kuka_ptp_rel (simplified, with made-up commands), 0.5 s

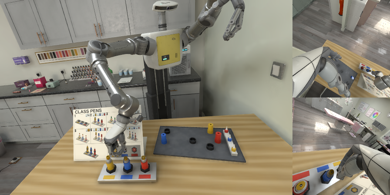R joints 68 80 -100 78 -121 58 -65, 581 -636 109, 8 0 -100, 16 -99 2, 0, tips 19 44 121, 20 53 122, 7 49 67, -11 47 60. L joints 111 2 -31 32 72 -100 81, 694 -204 585, -43 -54 -73, -79 -17 59, 104, tips 9 10 133, 25 -112 135, 6 -113 135, -11 -113 131. Torso joints 894. Base. Camera 1109 -708 593, -83 38 -40, 46 88 -12

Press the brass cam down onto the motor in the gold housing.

R: PTP_REL {A1 -2.75, A2 3.85, A3 -0.11, A4 -1.92, A5 1.07, A6 -5.29, A7 -4.00}
R: SET_thumb({thumb_x -5.1, thumb_y -25.8, thumb_z 11.9})
R: SET_index({index_x -4.1, index_y 24.8, index_z 15.9})
R: SET_middle({middle_x 0.0, middle_y 0.0, middle_z 1.8})
R: SET_ring({ring_x -0.7, ring_y -0.5, ring_z 1.1})
L: PTP_REL {A1 0.27, A2 -0.13, A3 -0.07, A4 -0.74, A5 0.08, A6 0.19, A7 -0.40}
